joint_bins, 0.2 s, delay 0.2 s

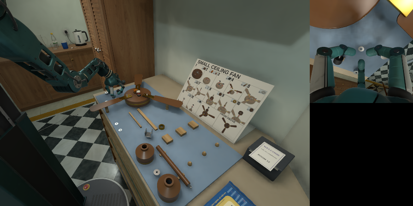R joints -82 27 64 -33 -68 -122, 208 477 35, 0 0 -100, -87 -49 0, 28, tips 0 -24 137, 19 11 136, -19 11 136. Torso joints 801. Base. Camera 441 -378 566, 3 81 -58, 100 -6 -2

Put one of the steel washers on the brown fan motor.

128 128 125 128 130 129 46 128 128 128 128 128 128 128 128 128 128 128 128 128
